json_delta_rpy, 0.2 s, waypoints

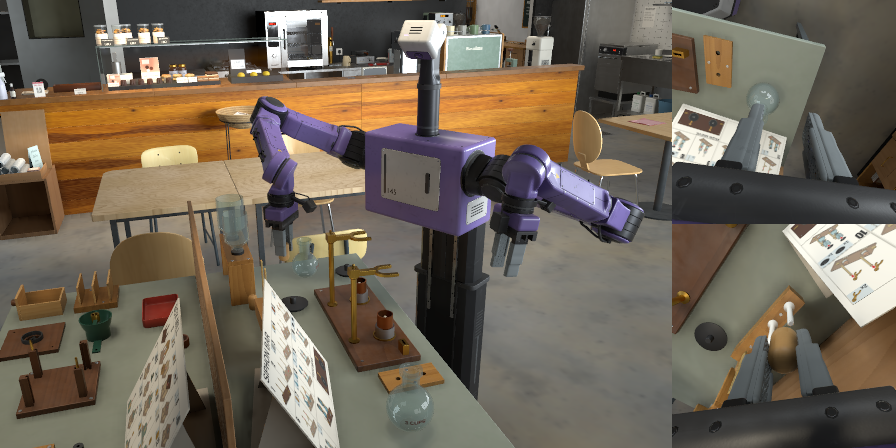R 485 -134 313, 0 0 -100, 93 37 0, 27. L 363 418 388, 13 -7 -99, 48 88 0, 40. Base. Camera 1408 933 917, -68 -64 -36, -68 73 -2

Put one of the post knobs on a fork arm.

{"right": {"position": {"x": -62.0, "y": 51.5, "z": 0.0}, "rotation": {"roll": 0.2, "pitch": 0.2, "yaw": 29.4}, "grip": 0.00}, "left": {"position": {"x": -0.3, "y": 0.1, "z": 0.7}}, "base": {"forward": 0.5, "left": 0.0, "turn_left": 0.0}}
